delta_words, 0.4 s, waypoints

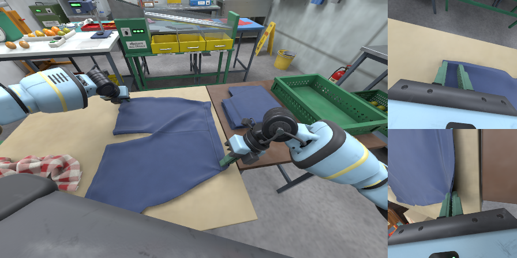R 106 416 197, -49 87 -9, 85 50 15, 4. L -369 426 561, -10 81 58, 99 2 15, 25. Base. Camera 444, 0 76 64, 100 0 0

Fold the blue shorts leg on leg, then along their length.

R right 0 tipaway 0 open 2 L left 3 down 2 away 3 tipaway 0 B500500500
